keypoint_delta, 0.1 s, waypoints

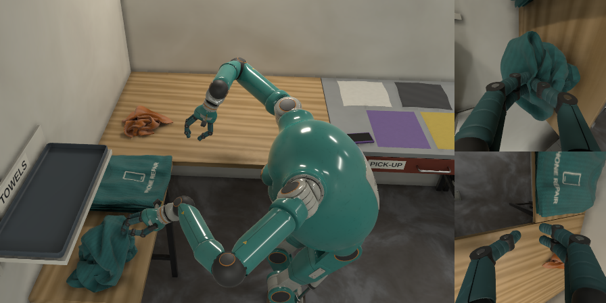R -125 1077 1427, -41 91 1, -91 -42 4, 29, tips 0 -24 146, 12 22 146, -12 22 146. L -334 1165 1007, -85 53 4, 53 85 -3, 0, tips 0 8 146, 12 -6 148, -12 -7 147. Base. Camera 2074, 0 63 78, 100 0 0

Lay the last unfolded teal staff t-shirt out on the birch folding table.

R501500499495497502503501501t500498500i500500500m500500500 L508474497t500472483i500522488m500522488 B500500500
